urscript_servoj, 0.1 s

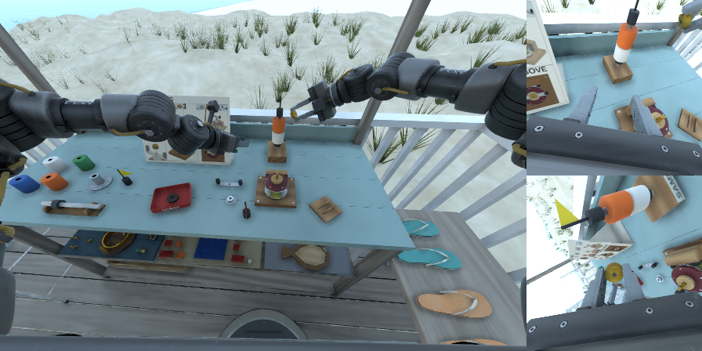R joints 110 29 -118 73 -17 33 -167, 725 -107 281, 31 75 -58, -35 -47 -81, 26. L joints 105 34 -105 114 -37 -31 -53, 635 93 224, 70 -44 -56, -53 -85 -1, 52. Torso joints 717. Base. Camera 132 2 574, 70 1 -72, 2 -100 0
servoj([1.9222, 0.4990, -2.0536, 1.2688, -0.2967, 0.5703, -2.9092]) # right
rq_move(194) # right
servoj([1.8275, 0.6015, -1.8360, 1.9947, -0.6520, -0.5484, -0.9186]) # left
rq_move(134) # left
set_torso([0.717])
set_base([0.000, 0.000, 0.0000])

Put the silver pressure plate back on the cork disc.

servoj([1.9214, 0.4990, -2.0538, 1.2676, -0.2963, 0.5709, -2.9096]) # right
rq_move(223) # right
servoj([1.8271, 0.7505, -1.8479, 2.1487, -0.6126, -0.5266, -0.9995]) # left
set_base([0.000, 0.000, 0.0004])
